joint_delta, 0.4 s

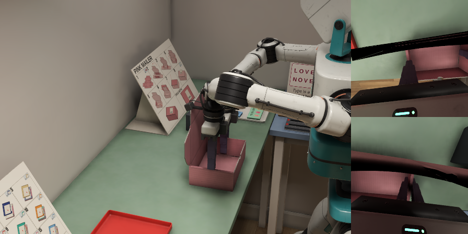R joints 81 33 -95 103 -101 85 -107, 433 -135 30, 1 -6 -100, -3 -100 6, 11. L joints 109 18 -119 99 104 -69 72, 436 81 85, 0 6 -100, -2 -100 -7, 0. Torso joints 352. Base. Camera 155 1489 969, 25 -86 -44, -96 -27 -1

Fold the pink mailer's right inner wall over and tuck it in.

R501489497494500507504497 L499501497502501508498501 B500500500
